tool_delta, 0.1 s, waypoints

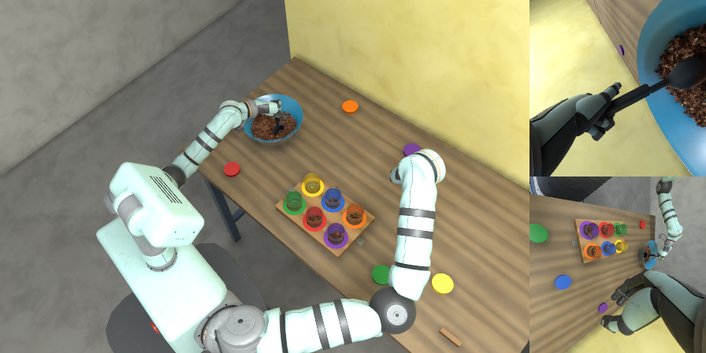R 247 964 578, 60 77 24, -74 41 52, 26, tips 13 20 104, 17 59 105, 4 59 105. L -104 1144 1054, 36 42 83, -93 12 34, 0, tips 55 -80 67, 19 -34 51, 4 -35 46. Base. Camera 1292, -11 83 54, 99 13 0

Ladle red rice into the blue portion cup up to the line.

R500500500500500501499t500500500m500500500 L495504503509506485500t499500501i501498497m500496499 B500500500
